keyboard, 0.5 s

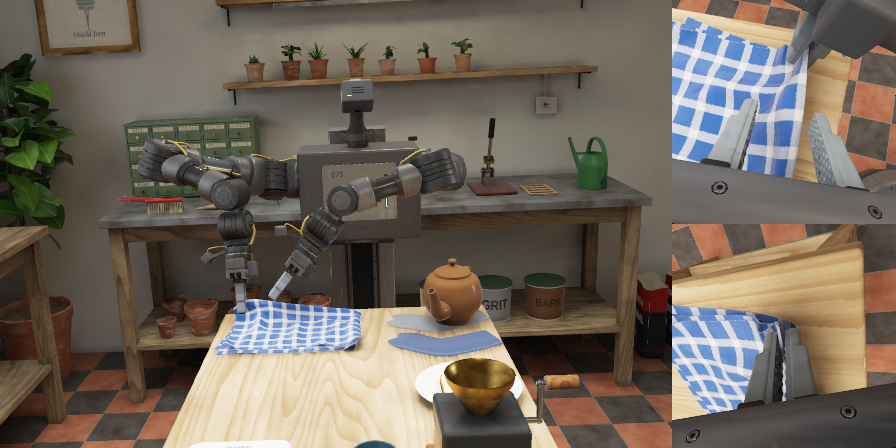R -263 606 1630, 4 94 -35, 3 35 94, 5. L -179 571 1633, -64 74 -22, -6 23 97, 44. Camera 1501, -1 24 97, 100 5 0

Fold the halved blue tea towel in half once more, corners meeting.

R> x5 L> a2 f28 s1 i7 e3
